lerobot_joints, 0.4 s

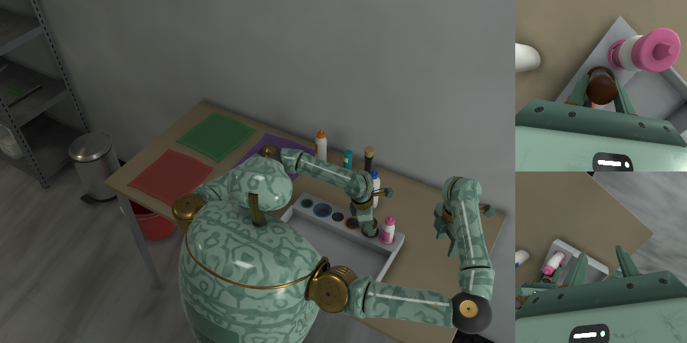R joints 157 78 -116 110 -127 142 -161, 419 -421 241, 0 0 -100, -67 -74 0, 52. L joints 110 -10 -96 75 115 -85 47, 499 -168 76, 13 -22 -97, -89 -46 -2, 43. Torso joints 201. Base. Camera -519 -545 1379, 56 45 -70, 57 -82 -8
{"right_j1.pos": 156.8, "right_j2.pos": 77.8, "right_j3.pos": -115.8, "right_j4.pos": 109.6, "right_j5.pos": -127.3, "right_j6.pos": 142.3, "right_j7.pos": -161.1, "right_grip.pos": 47, "left_j1.pos": 109.8, "left_j2.pos": -9.8, "left_j3.pos": -96.0, "left_j4.pos": 74.8, "left_j5.pos": 114.7, "left_j6.pos": -84.8, "left_j7.pos": 47.0, "left_grip.pos": 39, "t1.pos": 200.7, "forward.pos": 0.0, "left.pos": 0.0, "turn_left.pos": 0.0}

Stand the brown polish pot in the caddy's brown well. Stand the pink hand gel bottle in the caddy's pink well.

{"right_j1.pos": 156.8, "right_j2.pos": 77.8, "right_j3.pos": -115.8, "right_j4.pos": 109.6, "right_j5.pos": -127.3, "right_j6.pos": 142.4, "right_j7.pos": -161.2, "right_grip.pos": 47, "left_j1.pos": 109.7, "left_j2.pos": -9.8, "left_j3.pos": -96.1, "left_j4.pos": 74.9, "left_j5.pos": 114.5, "left_j6.pos": -84.6, "left_j7.pos": 47.0, "left_grip.pos": 53, "t1.pos": 200.6, "forward.pos": 0.0, "left.pos": 0.0, "turn_left.pos": 0.0}
